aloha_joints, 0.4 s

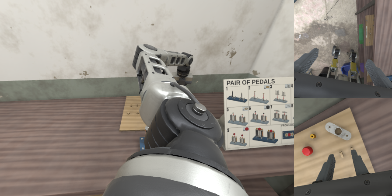R joints 109 59 91 65 82 71 -42, 46 -776 104, 3 -19 -98, -99 -12 0, 38. L joints 136 21 -114 76 -48 97 -132, 452 109 357, 0 0 -100, 0 -100 0, 110. Torso joints 411. Base. Head -74 32. Camera 64 -86 457, 23 -82 -52, -96 -27 0
[2.381, 0.365, -1.983, 1.320, -0.835, 1.699, -2.297, 1.00, 1.897, 1.034, 1.581, 1.134, 1.423, 1.240, -0.728, 0.35, 0.411, 0.000, 0.000, 0.000, -1.299, 0.550]

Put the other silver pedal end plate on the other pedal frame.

[2.380, 0.365, -1.983, 1.320, -0.835, 1.699, -2.297, 1.00, 1.796, 1.282, 1.800, 0.660, 1.319, 1.191, -0.702, 0.35, 0.411, 0.000, 0.000, 0.000, -1.297, 0.550]
